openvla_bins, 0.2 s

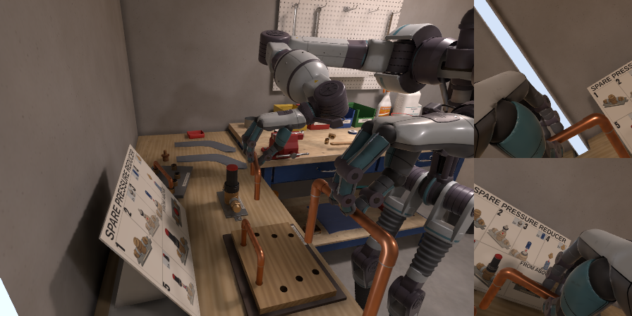R 56 -2 723, -42 84 35, -91 -37 -19, 10, tips 21 44 153, 34 74 155, 9 74 155. L 160 59 355, -51 83 23, 82 38 42, 10, tips 21 -42 153, 33 -72 155, 8 -72 154. Base. Camera 1394, 3 -92 -40

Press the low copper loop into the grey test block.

99 112 146 128 140 134 0 128 128 128 128 128 128 128 128 128 128 128 128 128 128 128 0 128 128 128 128 128 128 128 128 128 128 128 128
